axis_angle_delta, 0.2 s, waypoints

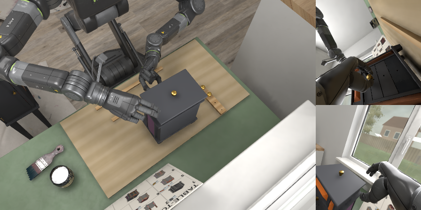R 619 -189 1088, 35 50 -79, 79 29 53, 60, tips 15 9 125, 24 84 125, 7 84 126, -10 40 66, -22 39 59. L 520 -70 936, 100 -6 -1, 5 98 -17, 11, tips 15 -34 124, 24 -59 126, 6 -60 125, -10 -43 56, -21 -40 52. Base. Camera 926 -383 1887, -34 26 -90, 59 80 1

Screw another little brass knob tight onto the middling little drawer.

right position: 0.0 0.0 0.0; rotation: 0.45 -0.90 -0.01 0.2; gripper: 6.0; thumb: 0.0 0.0 0.0; index: 0.0 0.0 0.0; middle: 0.0 0.0 0.0; ring: 0.0 0.0 0.0; little: 0.0 0.0 0.0
left position: 0.2 0.1 0.0; gripper: 0.0; thumb: 0.1 -1.4 -0.5; index: -0.2 0.8 -0.2; middle: 0.0 0.6 -0.2; ring: 0.0 0.0 -0.1; little: 0.1 0.0 0.0
base: 0.0 0.0 0.0
